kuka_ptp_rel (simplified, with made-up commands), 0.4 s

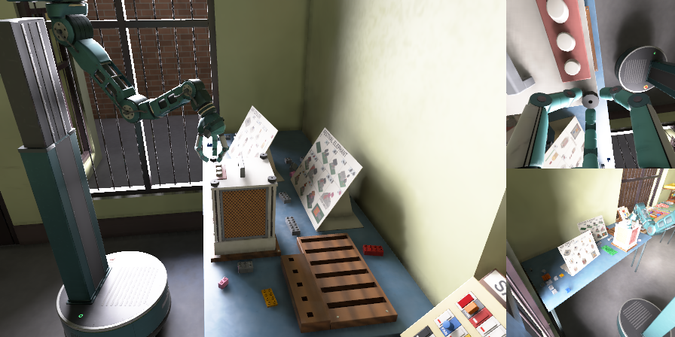R joints 19 33 85 -8 -79 -169, 578 -190 1057, 0 0 -100, -85 52 0, 33, tips 0 -25 152, 22 13 152, -22 13 152. Torso joints 828. Base. Camera 741 -1306 1565, -2 90 -44, 100 2 -1

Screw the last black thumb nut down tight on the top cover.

PTP_REL {A1 0.26, A2 -0.09, A3 0.26, A4 0.69, A5 0.03, A6 -0.35}
GRIP(26.9)
SET_thumb({thumb_x 0.0, thumb_y 5.0, thumb_z 0.1})
SET_index({index_x -4.4, index_y -2.9, index_z 0.0})
SET_middle({middle_x 4.7, middle_y -2.4, middle_z 0.0})
